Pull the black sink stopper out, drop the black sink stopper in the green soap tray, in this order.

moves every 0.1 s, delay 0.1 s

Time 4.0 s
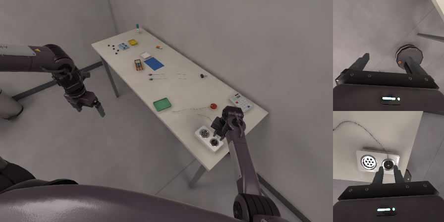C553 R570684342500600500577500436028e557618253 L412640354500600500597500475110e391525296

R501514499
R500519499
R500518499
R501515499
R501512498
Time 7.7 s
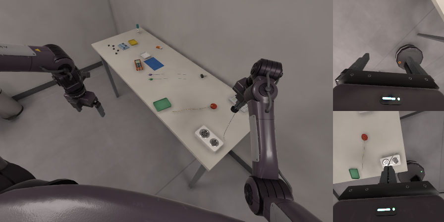C553 R579627352502599513545511411002e566611263 L412640354500600500597500475110e391525296

R514498512504509500500
R507499506
R502499500501501500500
hold
hold
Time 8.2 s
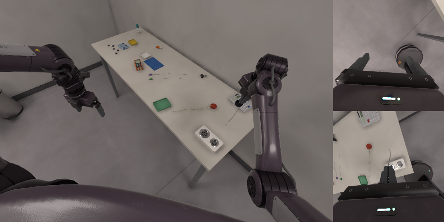C553 R584626357503598517535515407002e567608266 L412640354500600500597500475110e391525296

hold
hold
hold
R501499497
R501499497
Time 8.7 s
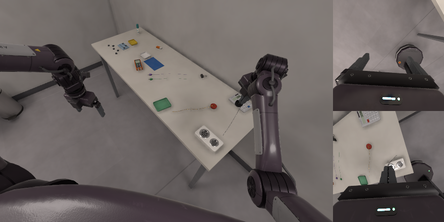C553 R584626357503598517535515407002e567608266 L412640354500600500597500475110e391525296

hold
hold
hold
hold
hold
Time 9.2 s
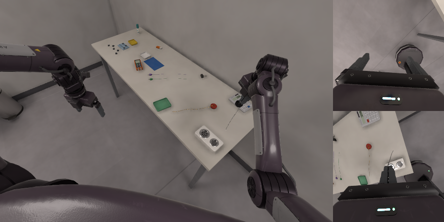C553 R584626357503598517535515407002e567608266 L412640354500600500597500475110e391525296

hold
hold
hold
hold
hold
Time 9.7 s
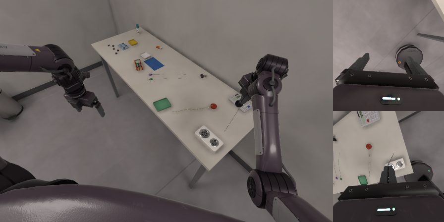C553 R584626357503598517535515407002e567608266 L412640354500600500597500475110e391525296

hold
hold
hold
hold
hold
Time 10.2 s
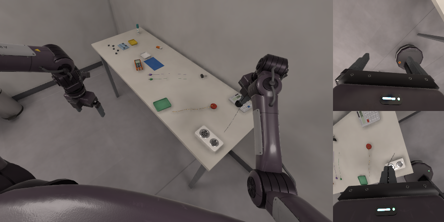C553 R584626357503598517535515407002e567608266 L412640354500600500597500475110e391525296

hold
hold
hold
hold
hold
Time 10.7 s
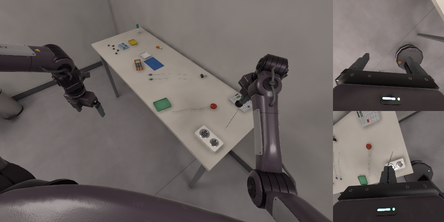C553 R584626357503598517535515407002e567608266 L412640354500600500597500475110e391525296

B504505506
B512514519
B521524534
B529534547
B534541556
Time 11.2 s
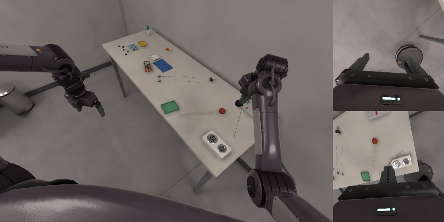C553 R583627358503598518535516408002e567608265 L411639355500600500597500475110e392525299

B537545561
B536544560
B533541556
B528534547
B521525535
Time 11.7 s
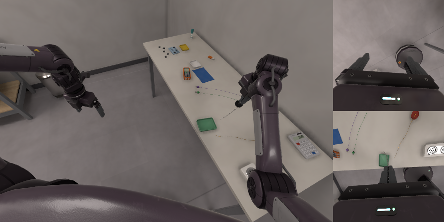C554 R584626356504599517535514407002e571608260 L413641353501600499597499475110e395525294

B512515521
hold
hold
hold
hold
